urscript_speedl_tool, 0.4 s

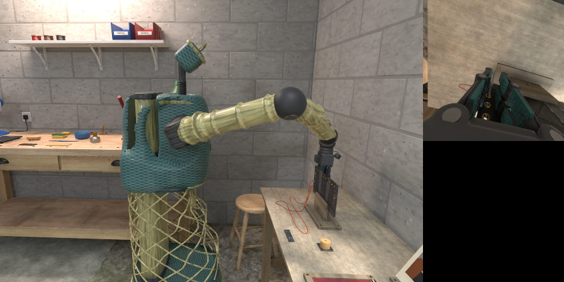R 563 484 1278, -3 100 1, -5 1 -100, 18. Base. Camera 1326, 0 22 98, 100 0 0

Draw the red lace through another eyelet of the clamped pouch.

speedl(in_tool([-0.010, -0.001, -0.001, 0.01, 0.00, -0.02]), a=5)
rq_move(255)
set_base([0.000, 0.000, 0.000])
